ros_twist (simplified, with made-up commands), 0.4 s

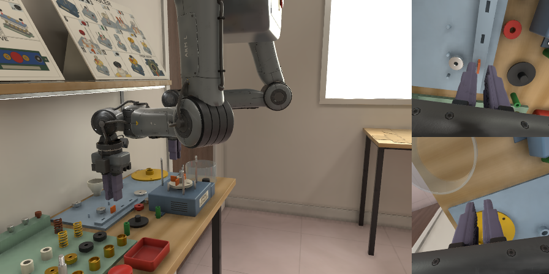R 283 -187 104, 0 0 -100, 18 98 0, 13. L 329 132 65, -1 -1 -100, -100 4 1, 16. Base. Camera -174 819 383, 31 -93 -19, -95 -31 -1

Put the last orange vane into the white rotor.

right_twist: {linear: {x: 0.000, y: 0.000, z: 0.000}, angular: {x: 0.00, y: 0.00, z: 0.00}}
right_gripper: {position: 0.013}
left_twist: {linear: {x: 0.005, y: 0.002, z: -0.003}, angular: {x: 0.00, y: 0.00, z: 0.03}}
left_gripper: {position: 0.016}
cmd_vel: {linear: {x: 0.000, y: 0.000}, angular: {z: 0.000}}
